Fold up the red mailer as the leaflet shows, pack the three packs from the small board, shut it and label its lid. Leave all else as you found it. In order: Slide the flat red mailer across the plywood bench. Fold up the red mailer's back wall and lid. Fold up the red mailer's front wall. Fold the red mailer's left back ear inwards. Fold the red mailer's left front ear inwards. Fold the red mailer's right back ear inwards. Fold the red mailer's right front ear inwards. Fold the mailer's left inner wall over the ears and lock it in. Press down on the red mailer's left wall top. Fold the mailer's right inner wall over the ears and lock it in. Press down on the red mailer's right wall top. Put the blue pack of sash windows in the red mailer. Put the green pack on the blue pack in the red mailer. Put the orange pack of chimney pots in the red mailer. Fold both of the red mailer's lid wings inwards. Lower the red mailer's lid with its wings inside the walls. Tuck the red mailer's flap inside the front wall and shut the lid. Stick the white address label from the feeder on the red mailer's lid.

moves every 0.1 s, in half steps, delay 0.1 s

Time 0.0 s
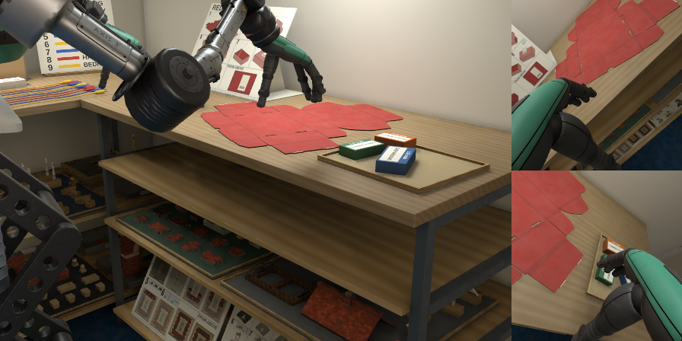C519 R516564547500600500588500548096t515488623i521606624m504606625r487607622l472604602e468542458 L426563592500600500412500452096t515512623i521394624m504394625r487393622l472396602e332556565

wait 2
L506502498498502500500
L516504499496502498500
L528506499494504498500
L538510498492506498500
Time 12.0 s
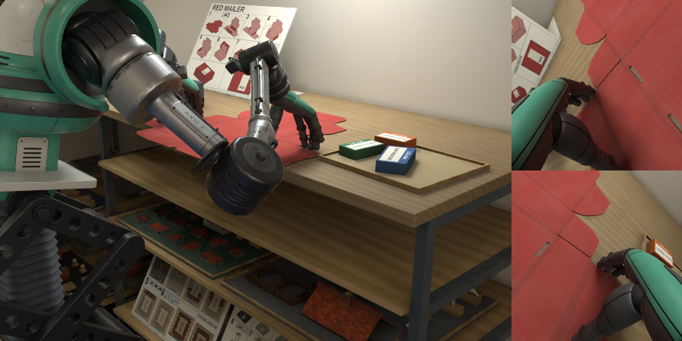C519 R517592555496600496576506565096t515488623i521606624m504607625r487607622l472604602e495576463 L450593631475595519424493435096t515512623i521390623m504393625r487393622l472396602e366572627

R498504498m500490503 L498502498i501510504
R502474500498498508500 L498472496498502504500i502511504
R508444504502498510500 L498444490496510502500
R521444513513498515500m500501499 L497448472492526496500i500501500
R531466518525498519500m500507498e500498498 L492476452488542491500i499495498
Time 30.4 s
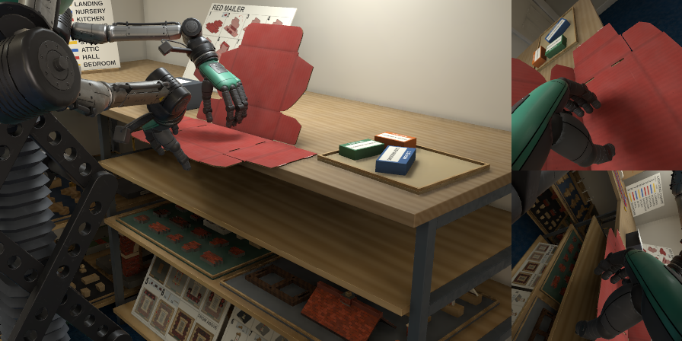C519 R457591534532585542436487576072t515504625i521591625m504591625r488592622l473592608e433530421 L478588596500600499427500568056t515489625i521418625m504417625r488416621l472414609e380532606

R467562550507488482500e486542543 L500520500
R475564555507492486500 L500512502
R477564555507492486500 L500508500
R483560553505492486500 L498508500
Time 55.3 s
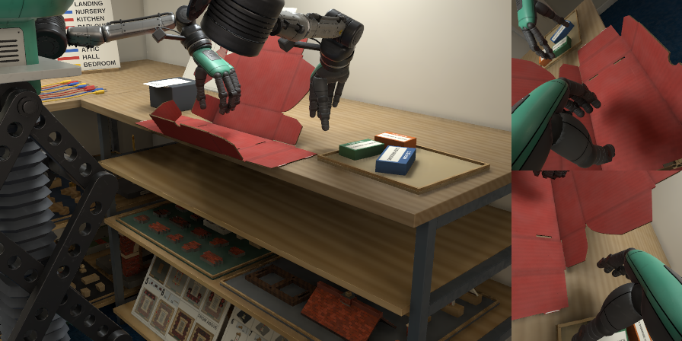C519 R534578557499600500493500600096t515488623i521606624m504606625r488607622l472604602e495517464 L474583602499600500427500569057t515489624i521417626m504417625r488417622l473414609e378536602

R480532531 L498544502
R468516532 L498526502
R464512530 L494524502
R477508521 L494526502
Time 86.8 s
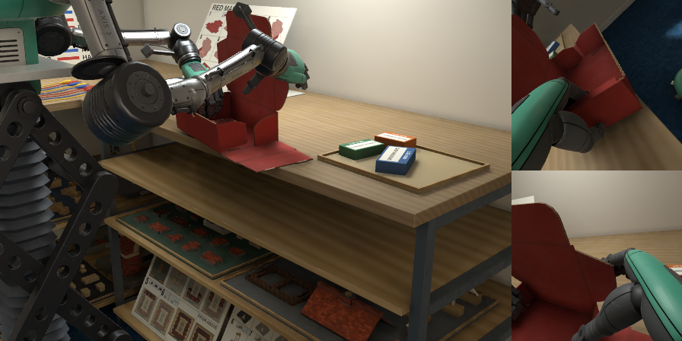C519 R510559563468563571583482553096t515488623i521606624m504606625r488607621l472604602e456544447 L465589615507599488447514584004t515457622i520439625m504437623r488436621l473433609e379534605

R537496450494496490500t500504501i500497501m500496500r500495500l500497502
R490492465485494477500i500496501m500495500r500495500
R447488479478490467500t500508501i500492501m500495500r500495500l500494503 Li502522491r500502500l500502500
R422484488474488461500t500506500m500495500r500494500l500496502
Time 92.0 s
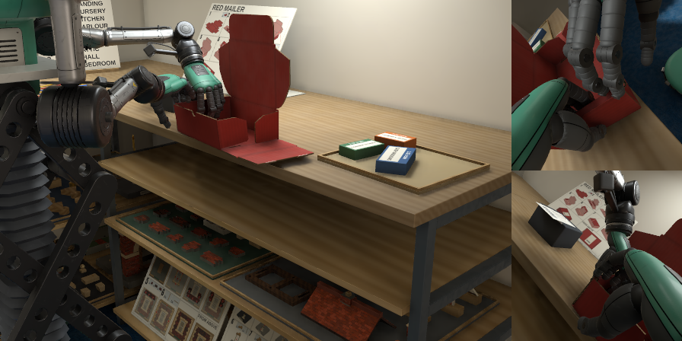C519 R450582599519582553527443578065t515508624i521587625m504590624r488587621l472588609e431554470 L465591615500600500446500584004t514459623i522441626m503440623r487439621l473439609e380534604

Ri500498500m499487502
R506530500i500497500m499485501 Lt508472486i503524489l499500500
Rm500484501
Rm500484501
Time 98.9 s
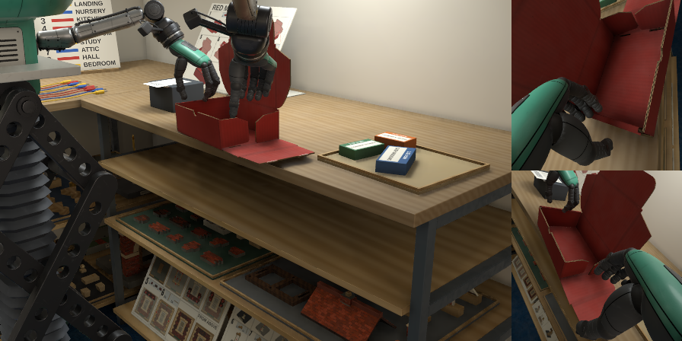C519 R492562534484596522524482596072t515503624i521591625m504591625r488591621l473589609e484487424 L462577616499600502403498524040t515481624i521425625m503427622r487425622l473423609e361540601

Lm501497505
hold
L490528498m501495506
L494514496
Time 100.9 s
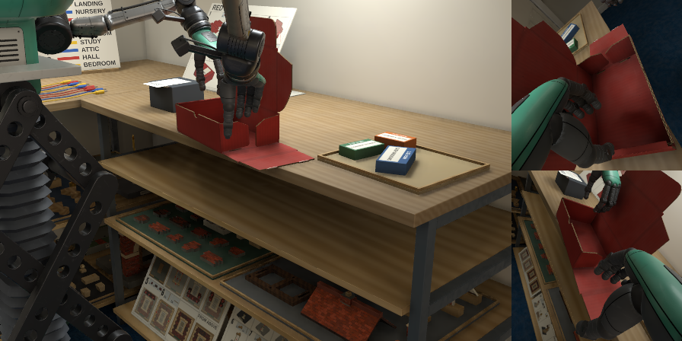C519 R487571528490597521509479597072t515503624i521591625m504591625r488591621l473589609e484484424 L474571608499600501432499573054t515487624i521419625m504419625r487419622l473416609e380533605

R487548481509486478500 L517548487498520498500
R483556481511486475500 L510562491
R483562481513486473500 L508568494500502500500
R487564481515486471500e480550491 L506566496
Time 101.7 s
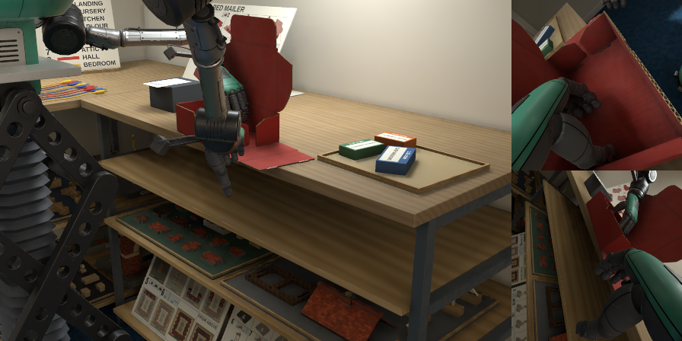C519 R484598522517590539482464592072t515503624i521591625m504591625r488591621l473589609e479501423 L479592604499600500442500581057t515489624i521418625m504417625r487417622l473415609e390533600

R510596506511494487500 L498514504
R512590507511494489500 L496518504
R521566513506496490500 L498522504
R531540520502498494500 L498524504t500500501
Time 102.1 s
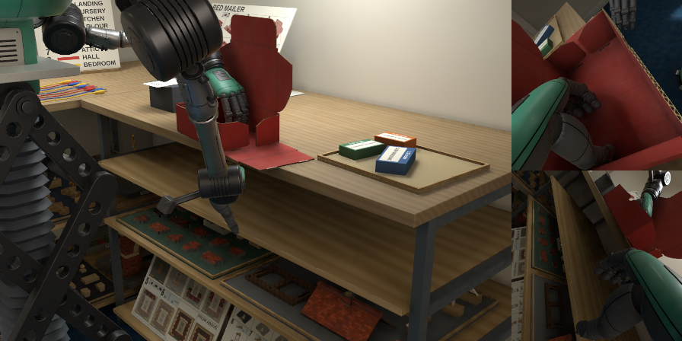C519 R486617523524585547474458587072t515503624i521591625m504591625r488591621l473589609e475518429 L479593604501600500442501581057t515489624i521418625m505418625r487417622l473415609e390533599

R543516526 L496524506m499499501
R547504526
R531498520500500500500
Lt499500501i499499501
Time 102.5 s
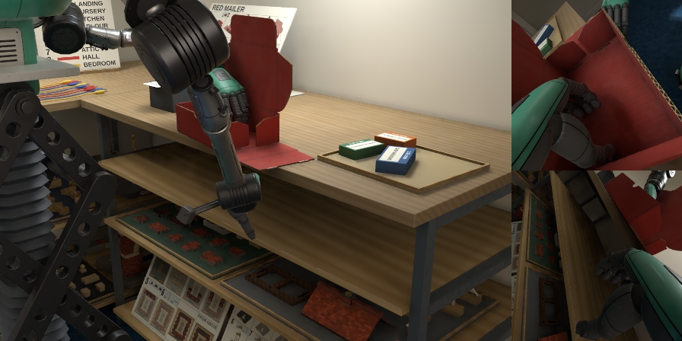C519 R495620528525584548473458587072t515503624i521591625m504591625r488591621l473589609e477523436 L479593604500600500442500581057t516489624i522417625m505418625r487417622l473415609e391532599

Lm498499501
hold
Lt498500500
R504502502 Lt498501500i499500500
R506486500498498498500 Lm500499500
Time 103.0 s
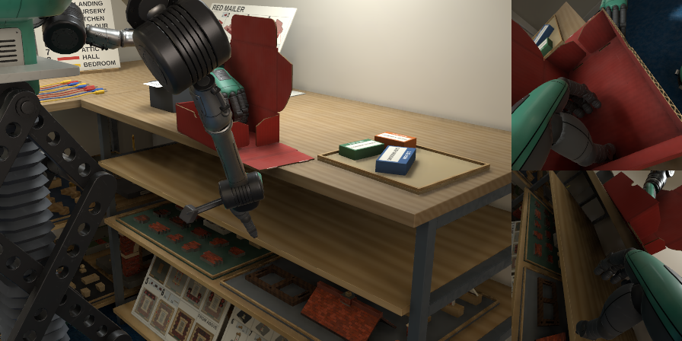C519 R495620528525584549473458587072t515503624i521591625m504591625r488591621l473589609e477523437 L479593605500600500442500581056t516488625i521417626m503417625r487417622l473415609e391532599

R510456494494492494500
R512436491490486492500 Li498499499
R514430491490484492500l500502499 Lt497501499
R516428499490482492500l500503499
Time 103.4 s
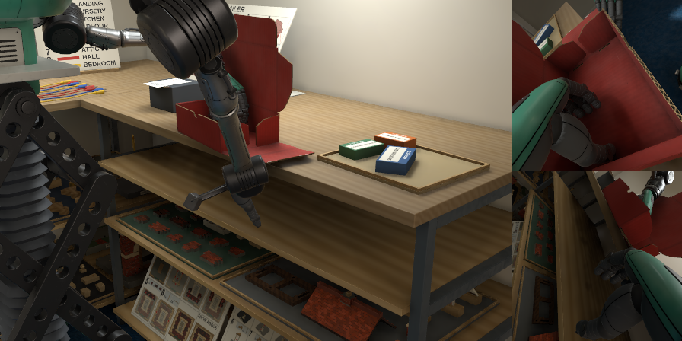C519 R496612527526584547466462586072t515503624i521591625m504591625r488591621l473589609e480516433 L479593605500600500442500581057t516489625i521417626m503417625r487417622l473415609e391532599

R514424505490480494500l499504499 Lm500499501
R513422515488476497500 Lt497501500
R515420523486472499500 Li500500501m501499501
R516422533486472505500
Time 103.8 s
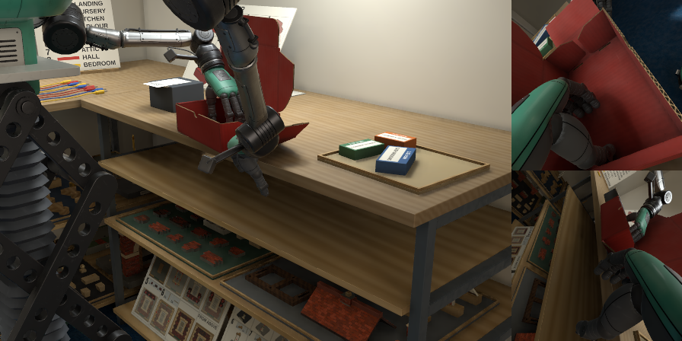C519 R498596527524586544452471583073t515503624i521591625m504591625r488591621l473592608e486501431 L479593605500600500442500581057t516489624i520417625m504417625r487417622l473415609e391532599

R514430543487476513500r499501500 Lt496501501i501500501
R511438553487480523500
R511444561486484531500 Lm500499501
R509450569490490534500
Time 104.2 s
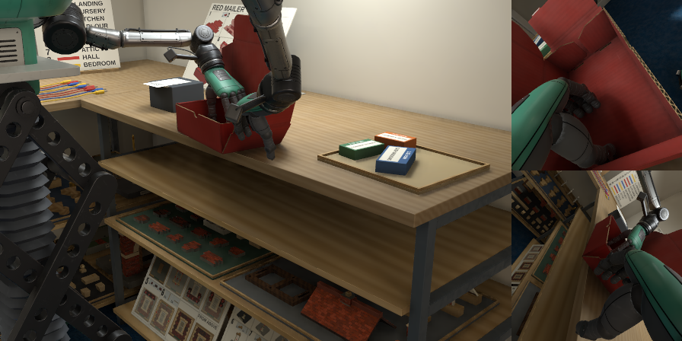C519 R500581535510591540440474576073t515503624i521591625m504591625r487592621l472593608e492494436 L479593605500600500441500581057t516489624i520417626m504417625r487417622l473415609e391532599

R504458574498498534500e523522553 Lt495502500i501500500
R500466578504504534500
R496472578508508534500 Lm500498501
R492482576509508526500r500499500 Lt494501500
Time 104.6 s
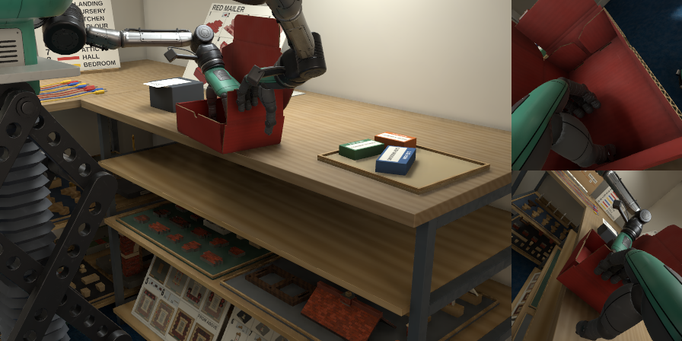C519 R500572549485592538446461574072t515503624i521591625m504590625r487592621l472593608e497498447 L479593605500600500441500581057t516489625i521417626m504417625r487417622l473415609e391533599

R483498569503506514500
R475514561496504504500t500503500i500498500m500499500r500498500l500499501
R473528553492502498500t500508500i500498500m500497500
R480538543490500494500t500513500i500495500m500496500r500498500l500498501 Lt493501499i501500499
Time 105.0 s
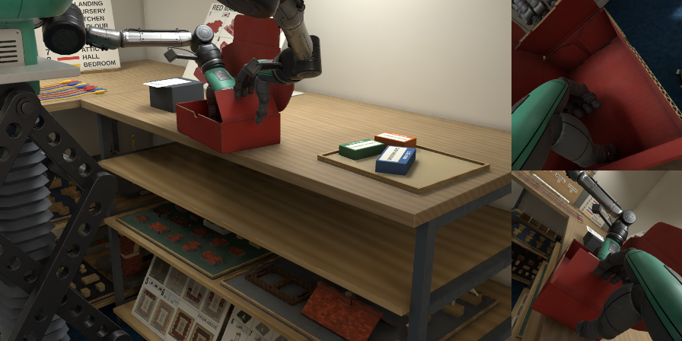C519 R496570563476588540454453575070t515503624i521588625m504590625r487591621l472593608e499503457 L479593605500600500441500581057t516489625i521417626m504418625r487417622l473415609e391533599

R487546529488500491500t500499500i500501500m500501500
R493540518488500493500
Li500500501m499498501
R504508504498502498500m500502501 Lt493501500i499500501
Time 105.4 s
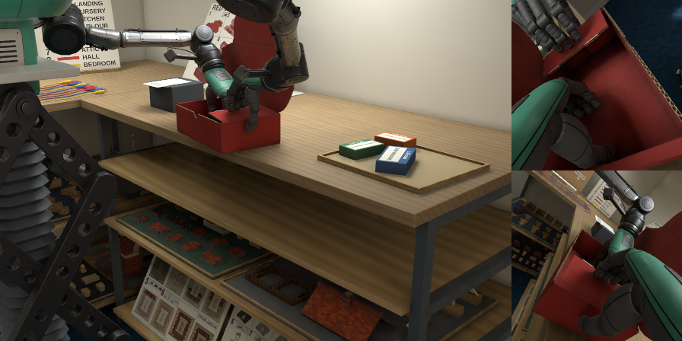C519 R492578569479592534452460579065t515508625i521587625m504588625r487589621l472591609e500505464 L479593605501600500441500581057t516489624i522417625m504417625r487417622l473415609e390533599

R504504502
hold
hold
R502514506488500495500t500505500i500495500m500495500r500495500l500495500 Lt493502500m501498501
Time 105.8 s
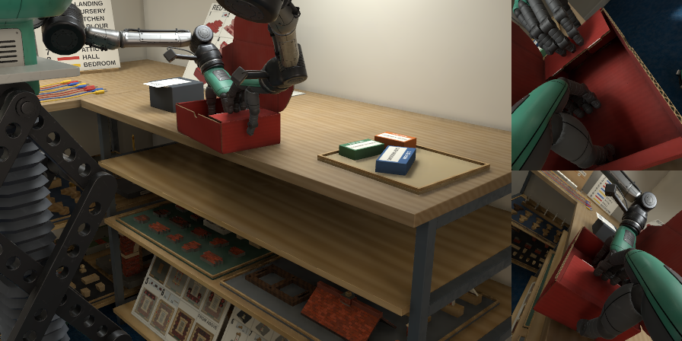C519 R492579569481592534453461579069t515505624i521588625m504590626r487589621l472591609e500505465 L479593605501600500441500581057t515489624i521417625m503417625r487417622l473415609e390533599

R500524506479500489500t500507500i500492500m500492500r500492500l500492500
R502528506475500485500t500511500i500489500m500488500l500493500 Lm501497501
R504530502477500487500t500505500i500501500m500501500r500494500l500494500
R506532498481500489500t500508500r500491500l500491500
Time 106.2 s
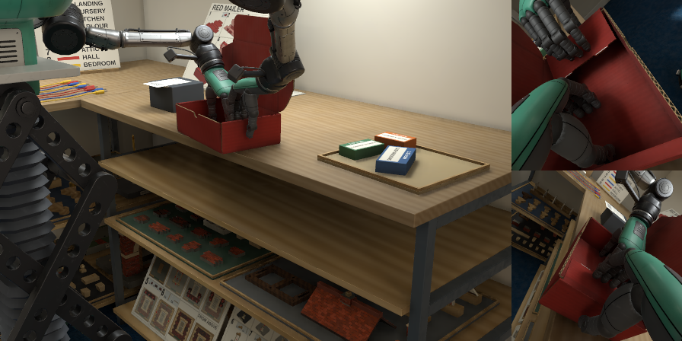C519 R492583569487597523451474583055t515512625i521581625m504583626r487582621l472583609e502501469 L479593605500600500441500581057t515489624i521417625m504417625r487417622l473415609e390533599

R508532496486500491500t500510500r500488500l500488500
R508524496490500494500t500510500r500501500l500493500
R506514498492500496500t500510500l500495500
R504508500492500498500t500502499i500496500m500497500r500505500l500510500 Lm501498501
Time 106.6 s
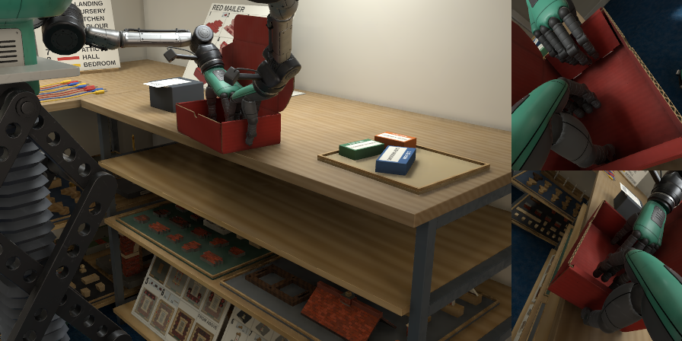C519 R493588568493599513449486585048t515523625i521585625m504587626r487574622l472571609e503498474 L479593605500600500441500581057t515489624i521417626m504417625r487417622l473415609e390533599

R504504502492500498500t500503499i500493500m500495500r501499500l500509500
R504506500492500498500t500503499i500493500m500495500r500499500l500506500
R504506500494500498500m500497499r500499500
R504506500494500498500t500503499i500495499m500497499r500499500
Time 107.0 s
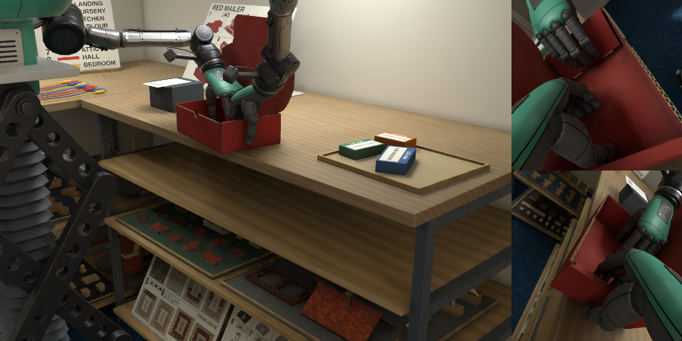C519 R493589567496600508449491585039t515528624i521581626m504583626r487579622l472580609e503496477 L479593605500600500441500581057t515489624i521417626m504417625r487417622l473415609e390533599

R504506500494500496500
R504506500494500496500t500502500i500496500m500498500 Lt493503499
R504504500494500498500t500501500r500499500 Li499500499
R506506500492500498500i500496500
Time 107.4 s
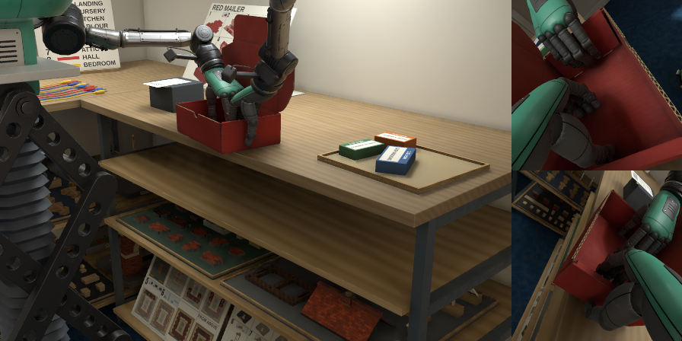C519 R493590567499600504449496586034t515531623i521579625m504580625r487579622l472579609e504494479 L479593605500600500441500581057t515489624i521417626m504417625r487417622l473415609e390533599

R506506500494500498500t500501500i500496500m500498500r500499500
R504504502496500498500t500501500 Lm500498501
Rt500502500i500496500r500499500 Li501500501
Rt500503499i500495499m500498500r500499500
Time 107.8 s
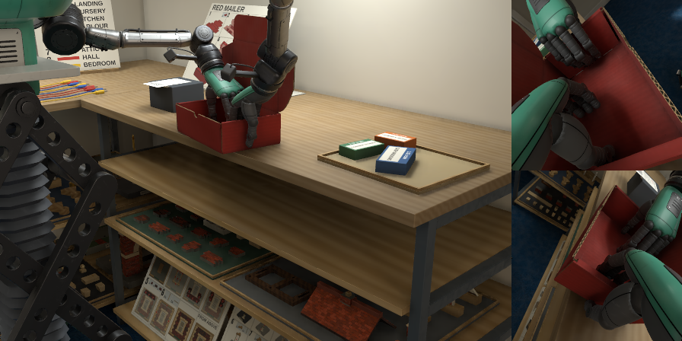C519 R494591566500600500449500586031t516532623i521577625m504578625r487578622l472579609e504493481 L479593605501600500441500581058t515490624i520417625m504417625r487417622l473415609e390533599

Rt500505499i500495499m500498500r500499500 Lt494502501
R502500502502500502500t500505499i499494500m500498500r500498500
R502496500506500504500t500505499i499494500m500498500
R504494500508500506500t501506498i500493499m500497499r500498500 Lt494502500m499499501
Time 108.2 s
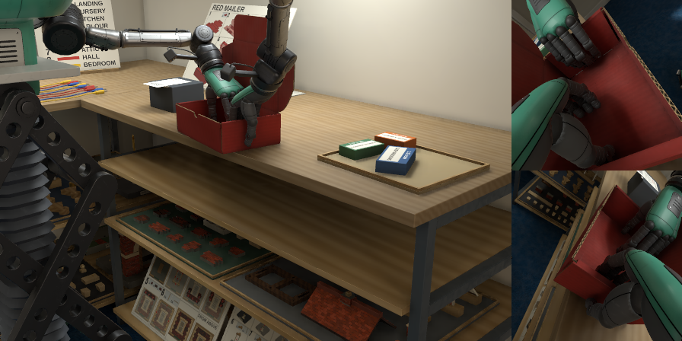C519 R494590566500600501449499586025t516535622i521575625m504577625r487577622l472579609e504493480 L479593605500600500441500581057t514489625i521417625m505417625r487417622l473415609e390533599

R504494500508500506500t501508498i500492499m500497500r500498500 Lt497502500
R504494502508500504500t501508497i500492498r500498500 Lt500496500i500503500m499501500
R502494502508500504500t501509497i500492498m500497500r500498500 Lt501490499i500505500m500503500
R504494502508500504500t501511496i500491498m500496499r500498500 Lt501488499i500507500
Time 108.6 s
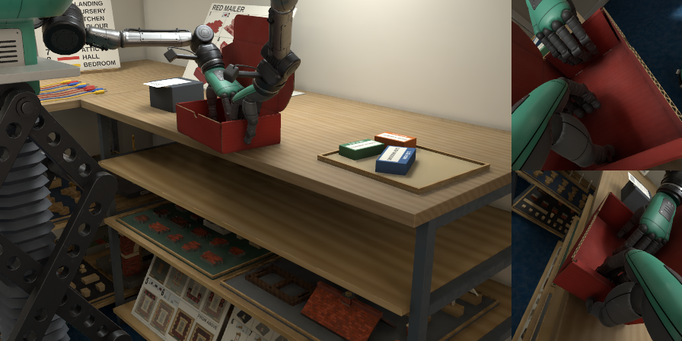C519 R494589566496600506449493586022t516537622i521573625m504574625r487574622l472579609e503495476 L479593605500600500441500581057t514489625i521418625m504417625r487417622l473415609e391533599

R502494502508500504500t501512496r500497499l500499500 Lt501489499i500506500
R502494502506500504500t501513495i499491498 Lt500492500i500505500m500502500
Rt501515494r500498500 Lt500494500i500503500m500501500
R502498504t502516494i500491498m500497499l500499500 Lt500496500
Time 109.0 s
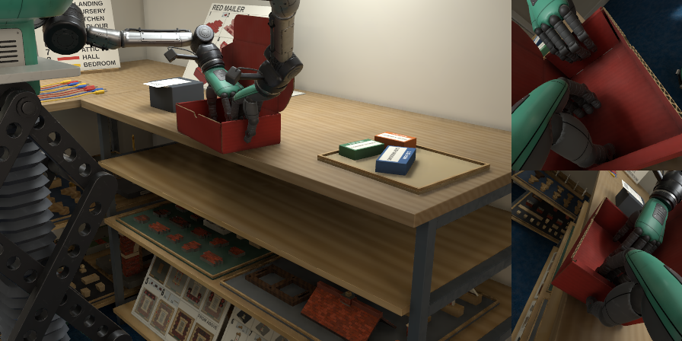C519 R494588566493599512449487585019t516537622i521571625m504572624r487571621l473579609e503498473 L479593605500600500441500581055t516488625i521418626m504419625r487417622l473415609e391533600

Rt502517493i500490498r500498500 Lt500497500i500501500m500499500
Rt502518493r500497500 Lt499498500
R502496504502500502500t502519492i499489498m500497500l500499500
R502494502504500502500t502520491i499488497m500496499 Lt499499500
R502492502506500504500t502522490i500488497r500496499l500499500
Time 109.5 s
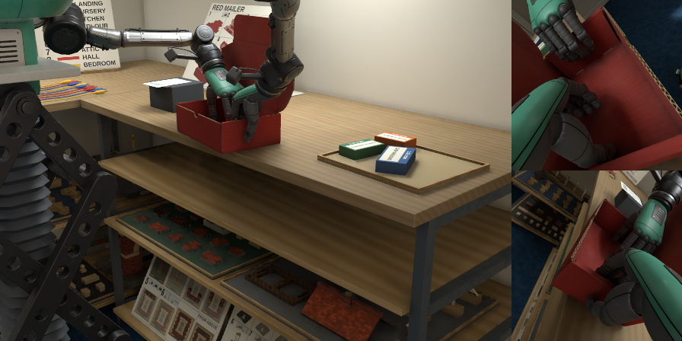C519 R494588566493599512449486585018t516538623i521570625m504571624r487571622l473578609e503498473 L479593605500600500441500581055t516489624i521418625m504419625r487417622l473415609e391533600

R504492502506500504500t503523490i500487497m500495499l500499500 Li499500500
Rt503524489i500487497
Rt503525488i499486496l500499500 Lt499499500
Rt503527488i499485496m500494499r501496499l500499500
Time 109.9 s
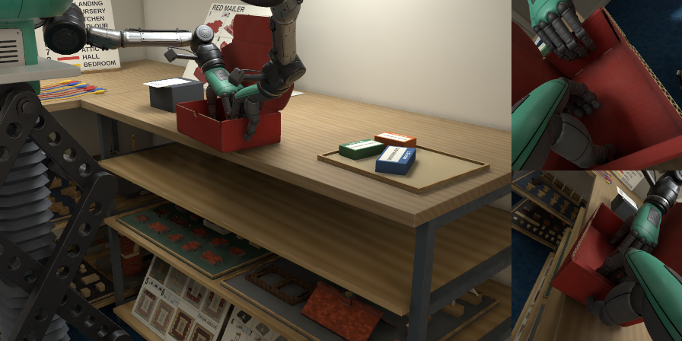C519 R494587566491598516449482584017t516538623i521570625m504571625r487570622l473577609e502500471 L479593605501600499441501581055t516489624i521418625m504419625r487417622l473415609e391533600

R502496504t503528486i499484495m500494498l500498500
R502496504502502500500t503529486i500483495
R502494504504502502500t504530485i500482495m500493498r500495499l500498500
R502492502506500504500t504531484
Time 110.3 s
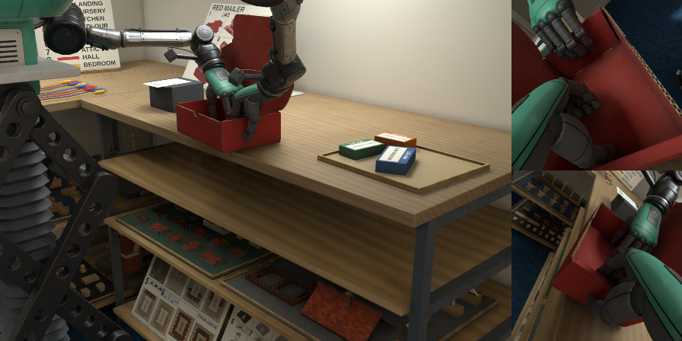C519 R494587566491598516450481584016t516538623i521569625m504570625r488570622l473575609e502500470 L479593605501600499442501581056t516489624i521418625m504419625r487417622l473415609e391533600

R502490502506500504500l500498500
R502490504506500504500
Li500499501m500498501
R500492506t503530484i499484495m501494498r500496499l500498500
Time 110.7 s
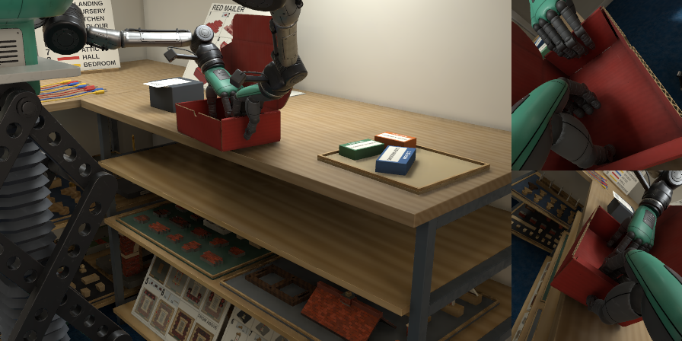C519 R494586566488597520450477584012t516540623i522567625m504568624r488568621l473573609e502501469 L479592605501600499442502581056t515490624i521419625m504420625r487417622l473415609e391533600

Rt503530484r500496499
Rt504531484
Rm500496499r500497499l500498500
Rr500497499
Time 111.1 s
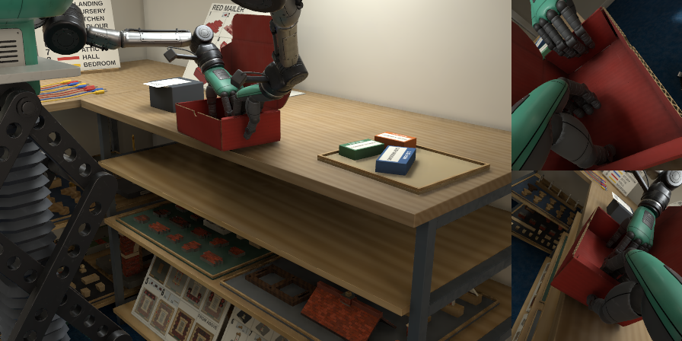C519 R494586565488597520450477584009t516541623i521564625m505565624r488566621l473571609e502501468 L479592605502600498442502581055t516490624i521419625m504420625r487417622l473415609e391533600

hold
Rt503530483i499487495m500496499l500498500
hold
R498492508504500502500
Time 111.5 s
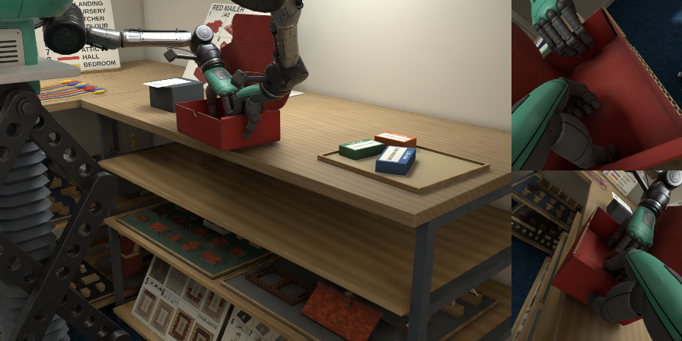C519 R494586565488597520450477584005t516543622i521562624m504564624r487565621l473569609e502501468 L479592605502600498442503581055t516490624i521419625m504420625r487417622l473415609e391533600

R500490508506500504500i500488496m500495498l500498500
R500488506506498504500t504530483
R500486506508498504500
Rt504531483l500498500
